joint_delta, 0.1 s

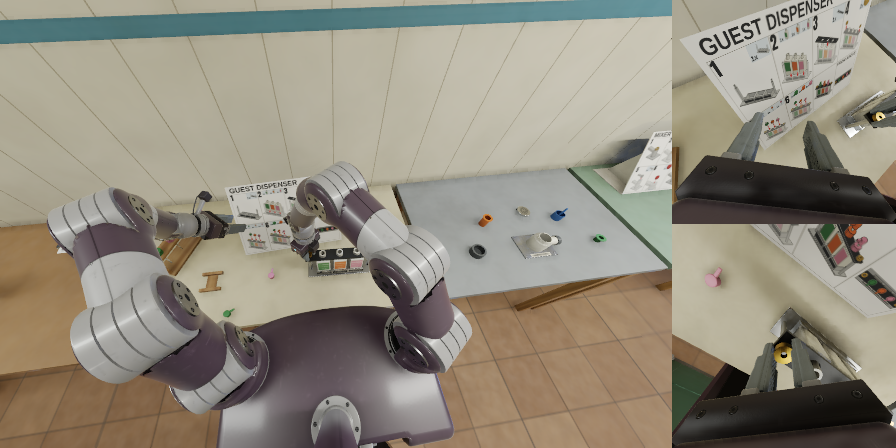R joints -34 37 32 85 0 26 167, 398 40 976, 0 0 -100, 73 -68 0, 23. L joints 30 15 55 77 70 44 49, 500 277 1074, 49 -46 -74, -68 -73 1, 56. Torso joints 851. Base. Camera 14 -8 1716, 56 -8 -82, -14 -99 0

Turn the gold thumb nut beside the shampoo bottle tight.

R500499499500500502501513 B500500500
